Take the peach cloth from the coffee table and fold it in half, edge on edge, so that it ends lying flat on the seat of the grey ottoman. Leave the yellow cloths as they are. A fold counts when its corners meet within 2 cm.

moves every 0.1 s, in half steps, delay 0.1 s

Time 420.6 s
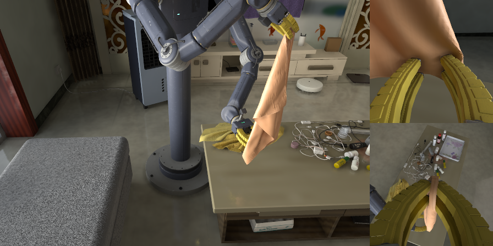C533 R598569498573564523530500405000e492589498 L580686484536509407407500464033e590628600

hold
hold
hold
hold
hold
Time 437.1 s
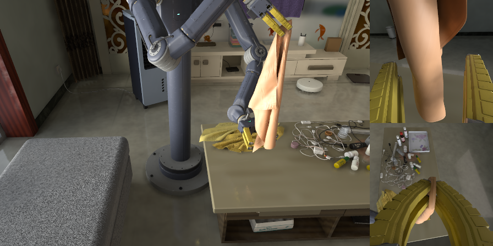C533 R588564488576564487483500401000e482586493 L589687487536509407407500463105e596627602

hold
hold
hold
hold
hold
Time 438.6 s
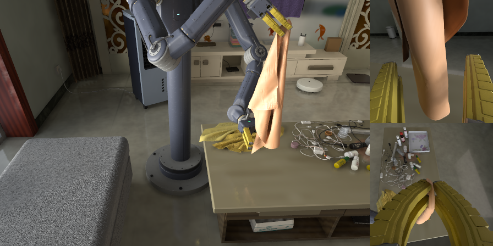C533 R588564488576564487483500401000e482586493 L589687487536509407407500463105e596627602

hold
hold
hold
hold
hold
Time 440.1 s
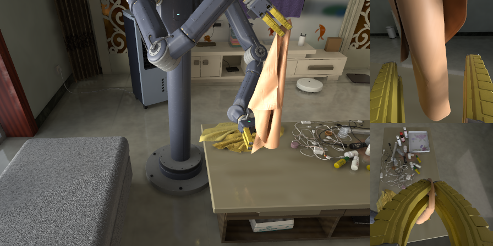C533 R588564488576564487483500401000e482586493 L589687487536509407407500463105e596627602

hold
hold
hold
hold
hold
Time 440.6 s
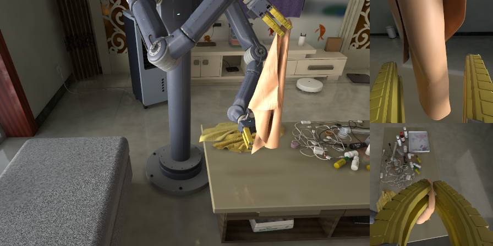C533 R588564488576564487483500401000e482586493 L589687487536509407407500463105e596627602

hold
hold
hold
hold
hold
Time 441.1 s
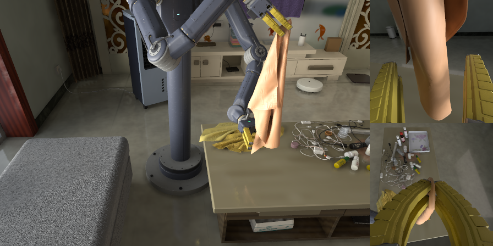C533 R588564488576564487483500401000e482586493 L589687487536509407407500463105e596627602

hold
hold
hold
hold
hold
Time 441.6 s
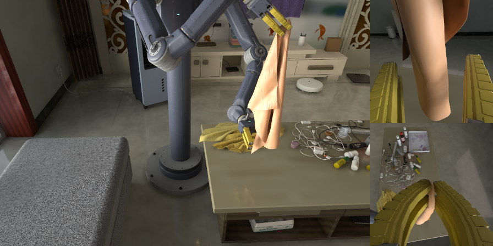C533 R588564488576564487483500401000e482586493 L589687487536509407407500463105e596627602

hold
hold
hold
hold
hold
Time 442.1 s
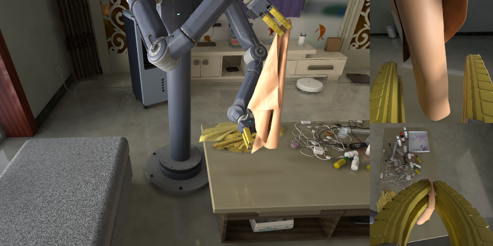C533 R588564488576564487483500401000e482586493 L589687487536509407407500464105e596627602

hold
hold
hold
hold
hold
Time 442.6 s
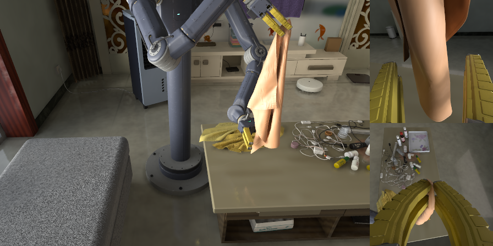C533 R588564488576564487483500401000e482586493 L589687487536509407407500463105e596627602

hold
hold
hold
hold
hold
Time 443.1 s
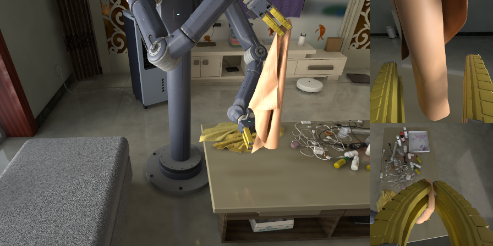C533 R588564488576564487483500401000e482586493 L589687487536509407407500463105e596627602

hold
hold
hold
hold
hold
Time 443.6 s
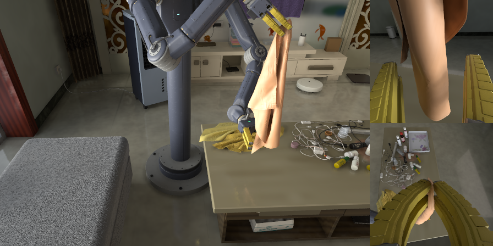C533 R588564488576564487483500401000e482586493 L589687487536509407407500463105e596627602

hold
hold
hold
hold
hold
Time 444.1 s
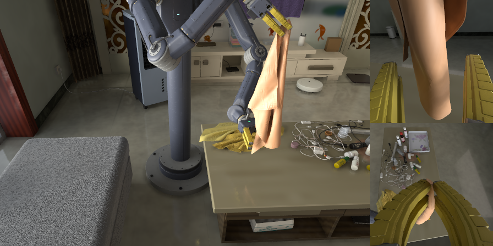C533 R588564488576564487483500401000e482586493 L589687487536509407407500463105e596627602

hold
hold
hold
hold
hold
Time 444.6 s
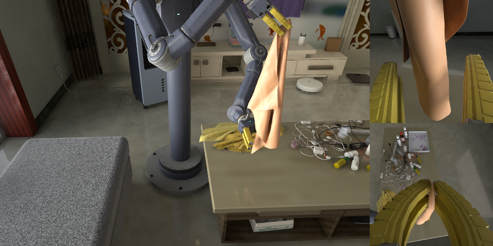C533 R588564488576564487483500401000e482586493 L589687487536509407407500463105e596627602

hold
hold
hold
hold
hold
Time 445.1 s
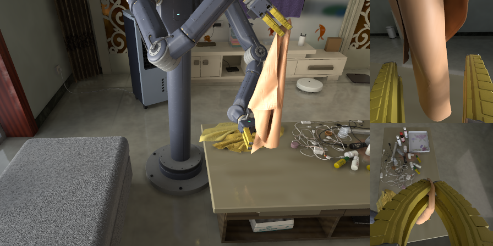C533 R588564488576564487483500401000e482586493 L589687487536509407407500463105e596627602

hold
hold
hold
hold
hold
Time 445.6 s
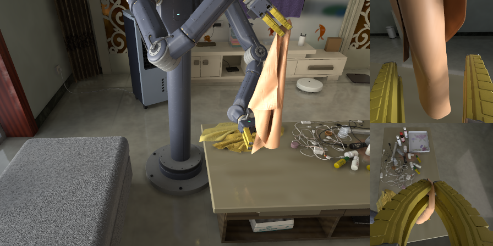C533 R588564488576564487483500401000e482586493 L589687487536509407407500463105e596627602

hold
hold
hold
hold
hold
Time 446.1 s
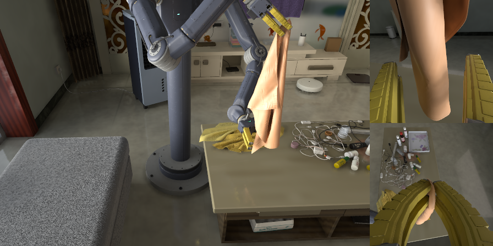C533 R588564488576564487483500401000e482586493 L589687487536509407407500464105e596627602

hold
hold
hold
hold
hold
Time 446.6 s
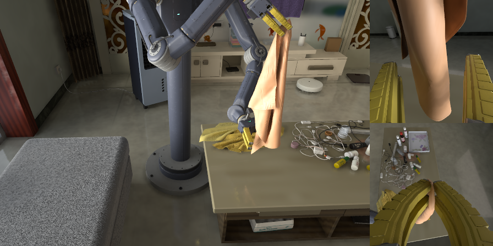C533 R588564488576564487483500401000e482586493 L589687487536509407407500463105e596627602

hold
L487498529500498500500
L477498558500496500500
L476498568500496500500
L480498561498494499460
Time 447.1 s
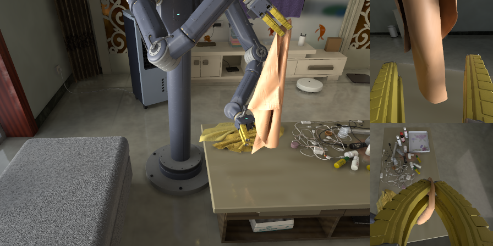C533 R588564488576564487483500401000e482586493 L586686495538510408408500462105e598629607

L489498549498484499460
L497500537500476500460e476526521
L506500525501470503500
L510500520501468503460
L510500519504468501460
